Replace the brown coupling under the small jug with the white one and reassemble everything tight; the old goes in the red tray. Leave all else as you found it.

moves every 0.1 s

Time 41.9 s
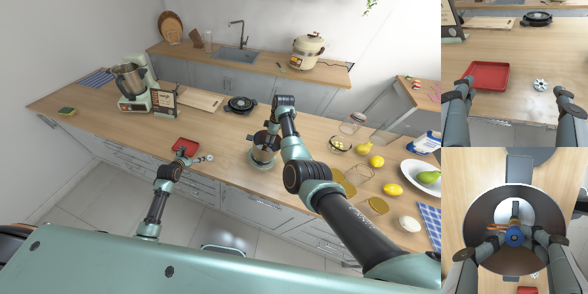C553 R560650373499600501475500403022t500478644i512517647m488518647e556595293 L458666362520557580596507471126t500575645i512426647m488426647e435633236 E508552

Rt500498500i500502500m500502500
Rt500497500i500503500m500503500
R500499498500504500500t500497500i500503500m500503500
R500499499500523500500t500491500i500512499m500511499
R500499499500544500500t500494501
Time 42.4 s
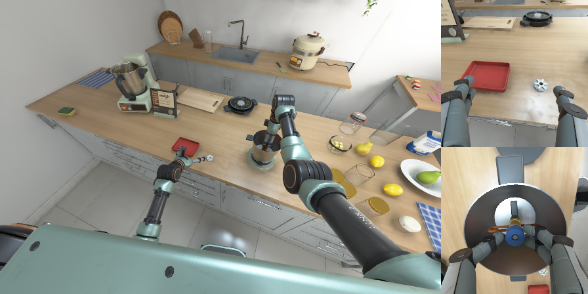C553 R560650373500600501453501412036t500471645i512524646m488525646e556595292 L458666362520557580596507471126t500575645i512426647m488426647e435633236 E508552

R500499499500555500500t500497501i500508500m500507500
R500499498500558500500
R501499498500559500500t500500501
R501499498500559500500
R500499498500559500500t500499500
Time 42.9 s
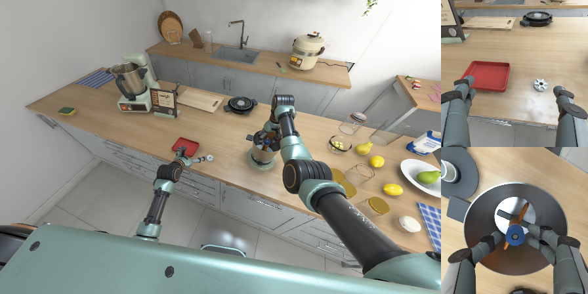C553 R560650373501600501400501499043t500469646i512530647m488530647e556595293 L458666362520557580596507471126t500575645i512426647m488426647e435633236 E508552

R500499498500559500500
R500499498500559500500
R500498498500558500500
R499498497500558500500
R499499497500557500500
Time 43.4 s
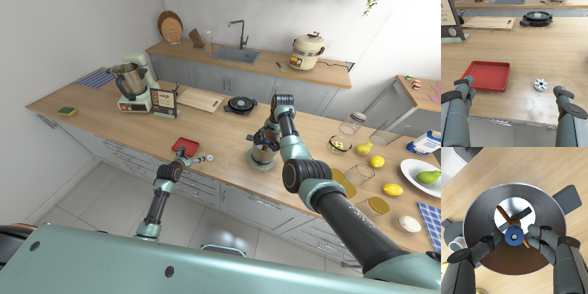C553 R560650373501600500451501587044t500469646i512530647m488530647e556595293 L458666362520557580596507471126t500575645i512426647m488426647e435633236 E508552

R500499498500557500500
R500499499500556500500
R500499499500557500500
R500499498500557500500
R500498498501557500500
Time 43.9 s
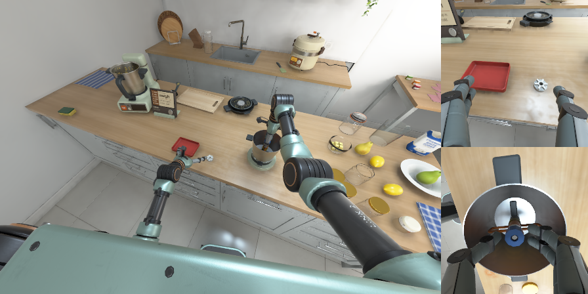C553 R559650373500600499551501586044t500469646i512530647m488530647e556594293 L458666362520557580596507471126t500575645i512426647m488426647e435633236 E508552

R499499498501558500500
R499499499500559500500
R500499499500559500500
R500498499500560500500
R500499499500560500500
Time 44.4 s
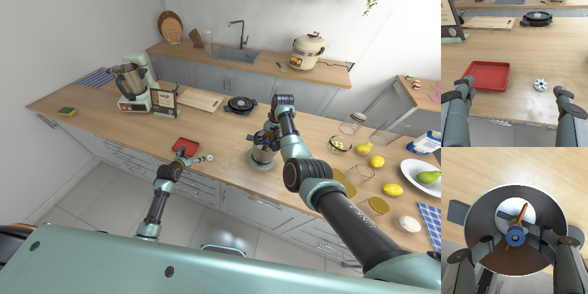C553 R559650373499600499600501496044t500469646i512530647m488530647e556594293 L458666362520557580596507471126t500575645i512426647m488426647e435633236 E508552

R500499499500560500500
R501499499500559500500
R501499499500546500500
R500498499500524500500
R500499498
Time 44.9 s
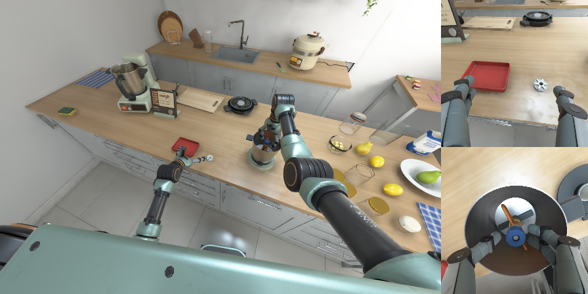C553 R559650373499600500570500428044t500469646i512530647m488530647e557594293 L458666362520557580596507471126t500575645i512426647m488426647e435633236 E508552

hold
hold
hold
R500499498501501500500t500505500i500496500m500496500
R500499498501502500500i500495500m500495500
Rt500505500i500495500m500495500
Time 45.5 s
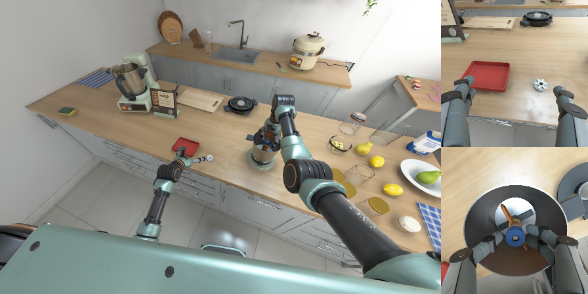C553 R559650373499600500569501427036t500473646i512526647m488527647e557595293 L458666362520557580596507471126t500575645i512426647m488426647e435633236 E508552

Rt500505500i500495500m500495500
Rt500505500i500495500m500495500
Rt500505500i500495500m500495500
Rt500505500i500495500m500495500
Rt500503500i500495500m500495500
Ri500499500m500499500
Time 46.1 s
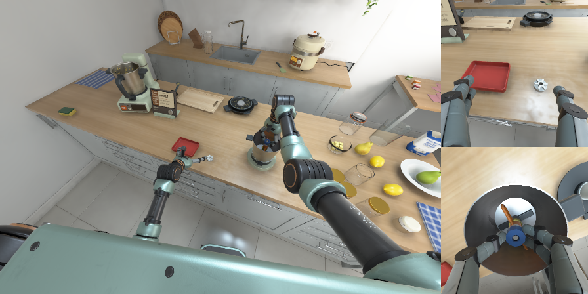C553 R559650373499600500569501427025t500478646i512521647m488521647e557595293 L458666362520557580596507471126t500575645i512426647m488426647e435633236 E508552

R500499498500496500500t500515494i500489496m500489496
R500499498500477500500t500529486i500479491m500479491
R501498498500456500500t500537477i500471486m500471486
R501498498500445500500t500536478m500473487
R502497498500442500500i500471486m500473487
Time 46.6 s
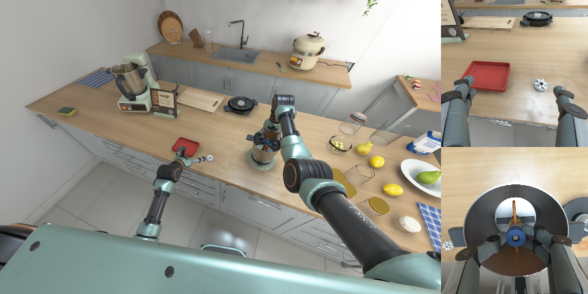C553 R559650373499600499596501472020t500481645i512519646m488518646e557594293 L458666362520557580596507471126t500575645i512426647m488426647e435633236 E508552

R502497499501440500500t500535479
R502497499501440500500
R502497500501441500500
R502497500500441500500
R502497501500441500500
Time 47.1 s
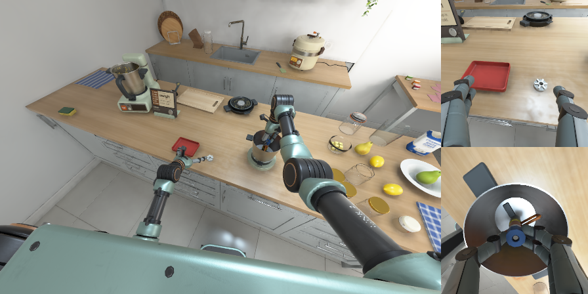C553 R559650373500600499576501565020t500481645i512519646m488518646e557594293 L458666362520557580596507471126t500575645i512426647m488426647e435633237 E508552

R501497501501441500500
R501497501501440501500
R501497501500439500500
R500497501500440500500
R500497501501441500500
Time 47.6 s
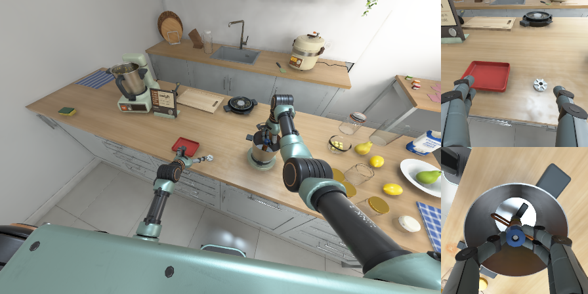C553 R560650373501600499466501594020t500481645i512519646m488518646e556594294 L458666362520557580596507471126t500575645i512426647m488426647e435633237 E508552

R499497501501442500500
R499497501501442500500
R499497500500442500500
R498497500500444500500
R498497500500444500500
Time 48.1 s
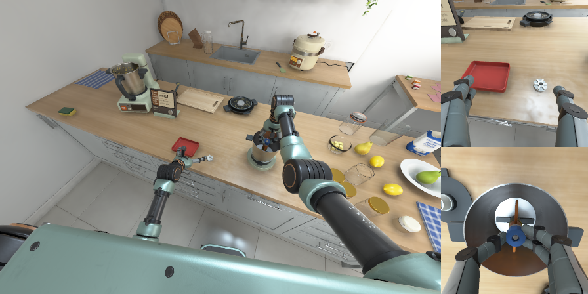C553 R560650373501600500402501517020t500481645i512519646m488518646e556595293 L458666362520557580596507471126t500575645i512426647m488426647e435633237 E508552

R498497499500443500500
R498497499501444500500
R498497498501442500500
R498497498500444500500
R498497498500444500500
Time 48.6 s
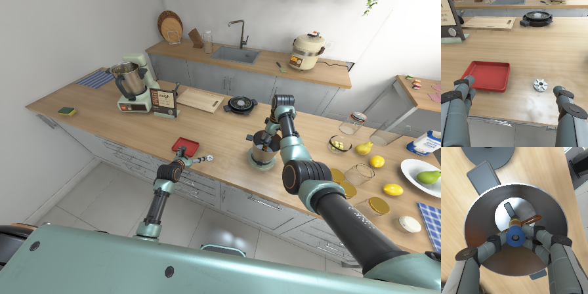C553 R560650373500600501435501424020t500481645i512519646m488518646e556595292 L458666362520557580596507471126t500575645i512426647m488426647e435633236 E508552

R499497498500453500500
R499497497500476500500
hold
hold
R499497497500499500500t500529485i500476490m500478491
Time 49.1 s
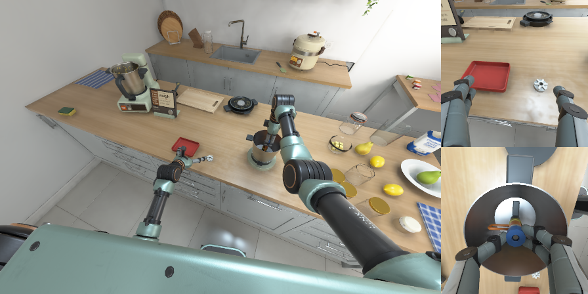C553 R560650372500600500473500404020t500481645i512519646m488518646e556595292 L458666362520557580596507471126t500575645i512426647m488426647e435633236 E508552

Rt500512496i500490497m500491497
R499497497500499500500t500499500i500501500m500501500
R499497497501504500500t500498500i500502500m500502500
R500498498501524500500t500498500i500503500m500503500
R501499499500545500500t500498500i500504500m500504500
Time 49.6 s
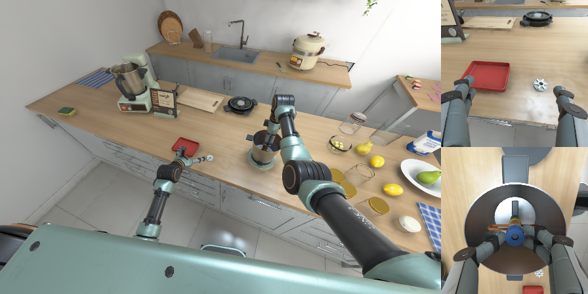C553 R559650373500600501461501408026t500477645i512521646m488520646e556596292 L458666362520557580596507471126t500575645i512426647m488426647e435633236 E508552

R502499499499555500500t500495499i500505500m500506500
R502499498500558500500t500495500
R501499498500559500500i500503500m500504500
R500499497500559500500
R500498498500559500500
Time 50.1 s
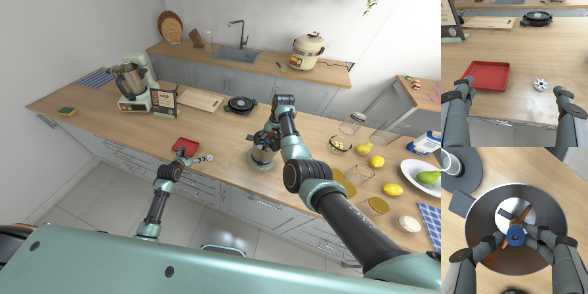C553 R560650373500600500401501489037t500472645i512526646m488526646e556595293 L458666362520557580596507471126t500575645i512426647m488426647e435633236 E508552

R500499498500557500500
R500499498500558500500
R500499498500558500500
R499499498500559500500
R499498498500559500500
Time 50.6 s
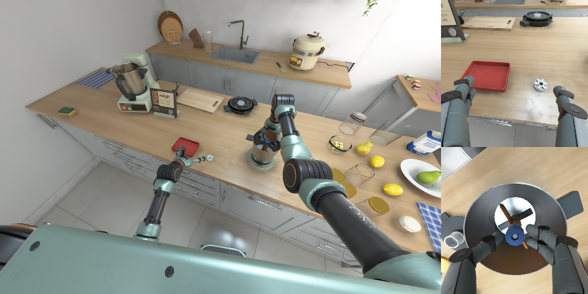C553 R560650373501600500442501582037t500472645i512527646m488527646e556595293 L458666362520557580596507471126t500575645i512426647m488426647e435633236 E508552

R499498498500559500500
R500499498500558500500
R500499498500559500500
R500499499500559500500
R500499499500558500500
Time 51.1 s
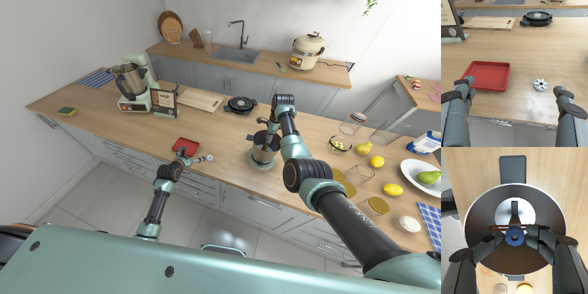C553 R560650373500600499544501590037t500472645i512527646m488527646e556594293 L458666362520557580596507471126t500575645i512426647m488426647e435633236 E508552

R500499498500558500500
R500499498500559500500
R499499499500559500500
R500498499500558500500
R500498499500555500500
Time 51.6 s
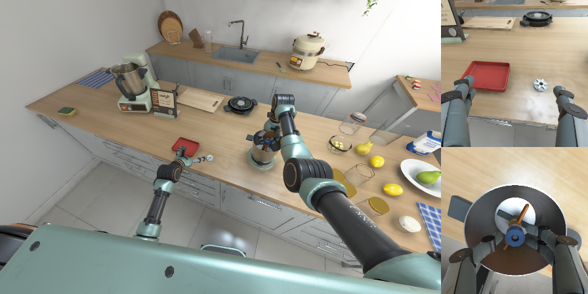C553 R559650373499600500600501503037t500472645i512527646m488527646e557594293 L458666362520557580596507471126t500575645i512426647m488426647e435633236 E508552

R500499499500533500500
R500499498500513500500
R500499498
hold
Rt500504500i500496500m500497500
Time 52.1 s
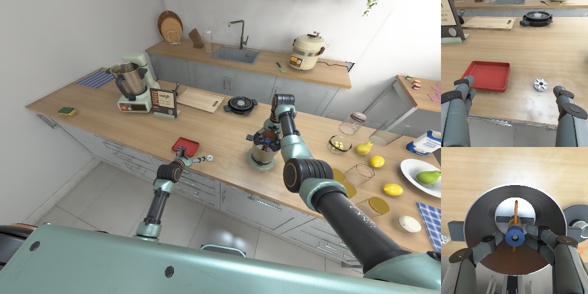C553 R559650373499600500596501473037t500472645i512527646m488527646e557594293 L458666362520557580596507471126t500575645i512426647m488426647e435633236 E508552

R500498499500500500500t500505500m500496500
R500498499500501500500i500496500
R500499498t500505500i500496500m500496500
Rt500504500i500496500m500496500
R500499498t500499500i500496500
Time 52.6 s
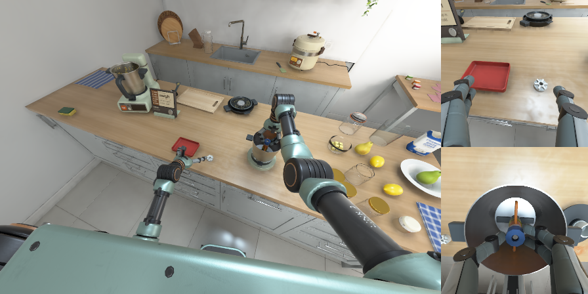C553 R559650373499600500596501472026t500478645i512521646m488522646e557594293 L458666362520557580596507471126t500575645i512426647m488426647e435633236 E508552

Rt500499500i500496500m500496500
Ri500501500m500496500
R500499498500497500500t500508498i500495499m500496499
R500499498500477500500t500523491i500484494m500486495
R500499498500454500500t500533483i500475489m500477490
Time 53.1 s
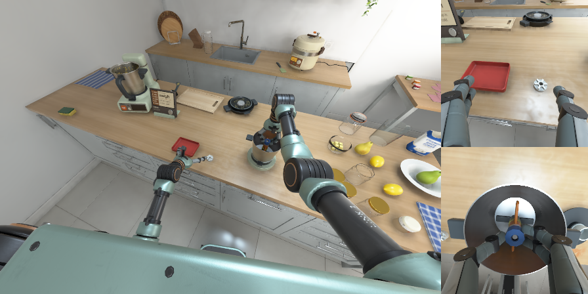C553 R559650373499600499599501485023t500479645i512519646m488518646e557594293 L458666362520557580596507471126t500575645i512426647m488426647e435633236 E508552

R500499498501443500500t500529485i500477490m500479491
R501498498501443500500t500526488i500479492m500481492
R501498498500442500500
R501498498500441500500
R501498499500441500500
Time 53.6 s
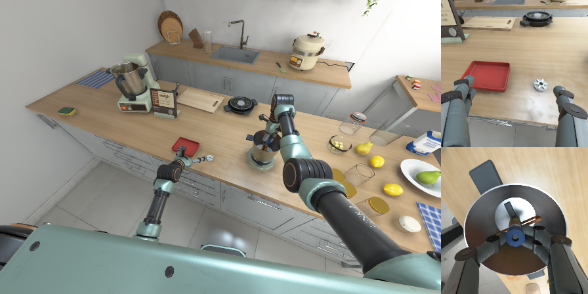C553 R559650372500600499561501579021t500480645i512519646m488518646e556594293 L458666362520557580596507471126t500575645i512426647m488426647e435633236 E508552

R501498499500442500500
R501498499500442500500t500529486i500476490m500478491
R501498499500441501500t500532483i500474488m500476489
R501498499500442501500t500535480i500471486m500473487
R501498499500441500500
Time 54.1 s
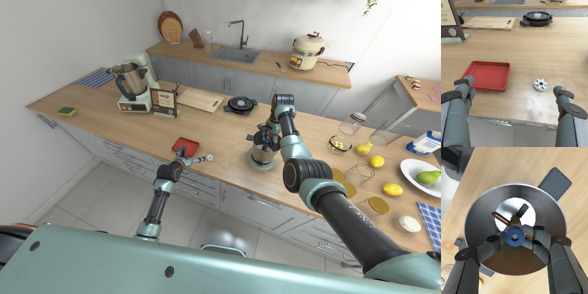C553 R560650372500600499461501592020t500480645i512518646m488517646e556595293 L458666362520557580596507471126t500575645i512426647m488426647e435633236 E508552

R501498499501441500500
R501498499501441500500
R501498499500441500500
R500498500500441500500t500533482i500473488m500475489
R500498500500442500500t500529485i500475489m500478490
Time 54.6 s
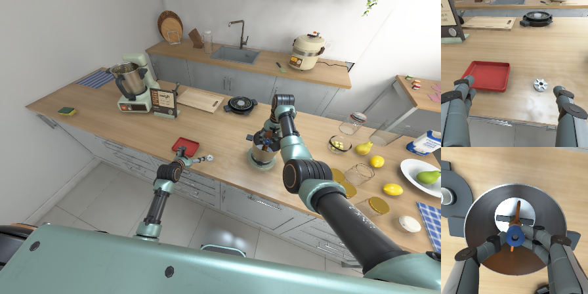C553 R560650373500600500400500508020t500481644i512519646m488517646e556595293 L458666362520557580596507471126t500575645i512426647m488426647e435633236 E508552

R500498499500442500500t500527487i500478491m500480492
R500498499501441500500t500530485i500475489m500477490
R500498499501441500500m500478490
R500498499500442500500t500525488i500479491m500481492
R499498499500446500500
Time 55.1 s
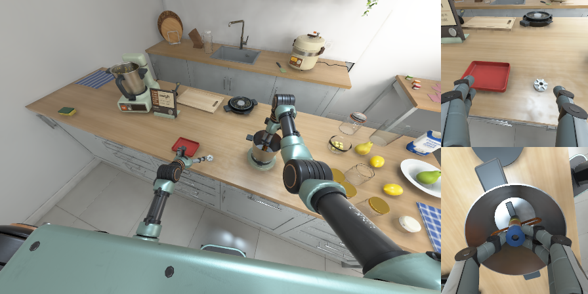C553 R560650373500600500446500416020t500481644i512519646m488518646e557595293 L458666362520557580596507471126t500575645i512426647m488426647e435633236 E508552

R500498499500466500500
R500498499501487500500
hold
Rt500527487i500477490m500479491
R500498499500500500500t500522491i500481493m500483494
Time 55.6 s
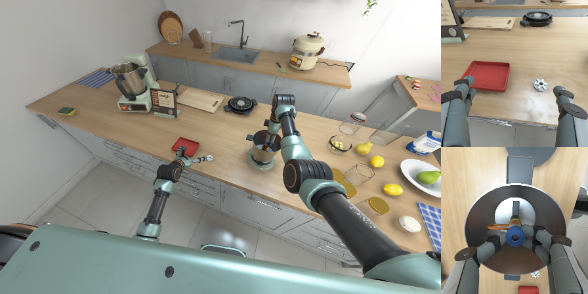C553 R560650373499600501474500404021t500481644i512519646m488518646e557595293 L458666362520557580596507471126t500575645i512426647m488426647e435633236 E508552

R500498499500499500500t500508497i500493498m500494498
R500498499500498500500t500499500i500501500m500501500
Rt500498500i500502500m500502500
R500499498500504500500t500497500i500503500m500503500
R500499498500524500500t500496500i500503500m500503500
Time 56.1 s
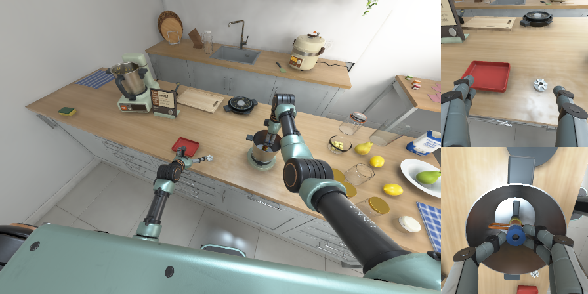C553 R560649373499600500473500404026t500478645i512522647m488521646e557594293 L458666362520557580596507471126t500575645i512426647m488426647e435633236 E508552

R501499497500545500500t500494500i500505500m500506500
R501499497500556500500
R501499497500559500500
R500499498500559500500
R500500498500558500500t500499501
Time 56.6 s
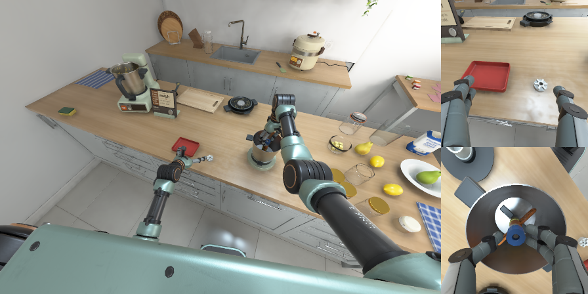C553 R560649373500600501410500457037t500472645i512527647m488526646e557595292 L458666362520557580596507471126t500575645i512426647m488426647e435633236 E508552

R500499498500559500500
R500499498499559500500
R500499497499558500500
R500499498500559500500
R500499498500557500500
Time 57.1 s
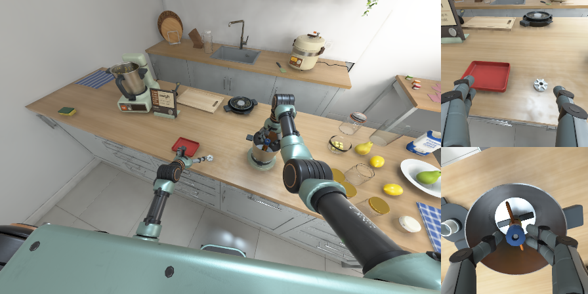C553 R560650372500600500426501568038t500471646i512527647m488527646e556595293 L458666362520557580596507471126t500575645i512426647m488426647e435633236 E508552

R499498498500558500500
R499498498500558500500
R499499498500559500500
R500499498500559500500
R500499499500558500500
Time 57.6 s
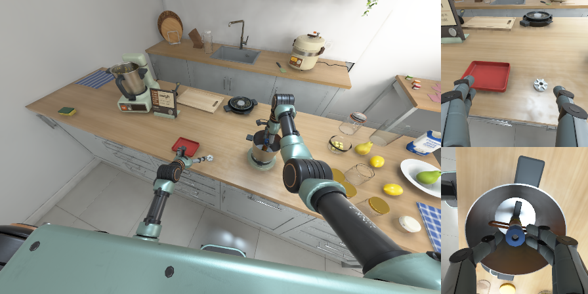C553 R560650372500600499523501597038t500471646i512527647m488527646e556595293 L458666362520557580596507471126t500575645i512426647m488426647e435633236 E508552

R500499499500559500500
R500499499500558500500
R500499499500558500500
R500498499500558500500
R500498498500559500500
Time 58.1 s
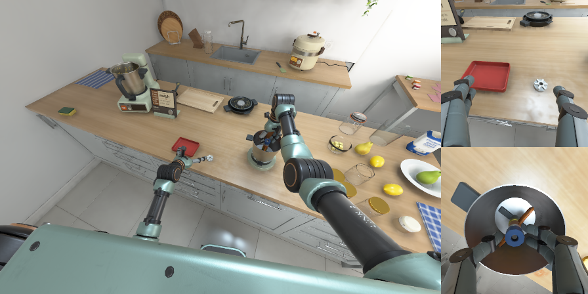C553 R559650373499600500597501525038t500471646i512527647m488527646e557594293 L458666362520557580596507471126t500575645i512426647m488426647e435633236 E508552

R500499498500554500500
R500500498500534500500
R500499499500512500500
hold
hold
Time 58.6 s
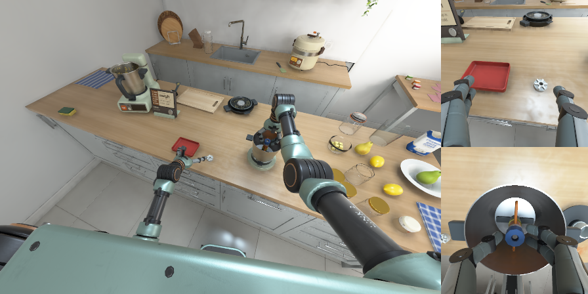C553 R559650373499600500596501473038t500471646i512527647m488527646e557594293 L458666362520557580596507471126t500575645i512426647m488426647e435633236 E508552

R500499498500501500500t500505500i500496500m500496500
Rt500506500i500495500
R500499498500501500500t500506500i500495500m500496500
Rt500506500i500495500m500496500
Rt500506500i500495500m500496500
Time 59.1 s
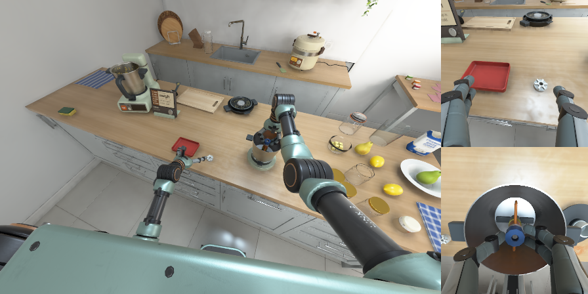C553 R559650373499600500596501472028t500477646i512522647m488522646e557594293 L458666362520557580596507471126t500575645i512426647m488426647e435633236 E508552

Rt500501499i500495500m500496500
Ri500499500m500496500
R501499498500496500500t500503499i500498499m500501500
R500498498500477500500t500518494i500488496m500491497
R500498498500456500500t500531486i500478491m500481492
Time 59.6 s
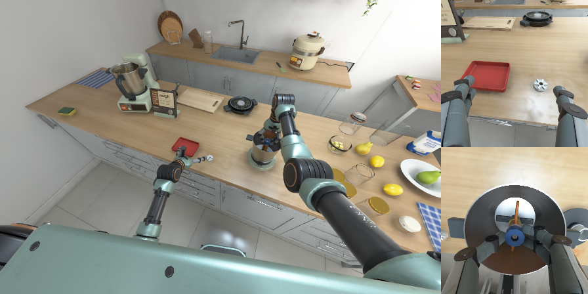C553 R559650373499600499599501485024t500479646i512520647m488519646e556594293 L458666362520557580596507471126t500575645i512426647m488426647e435633236 E508552

R500498498500447500500t500539477i500470486m500472487
R501497498501444500500t500537478
R502497498501444500500m500472487
R502497498501443500500
R502497499500444500500
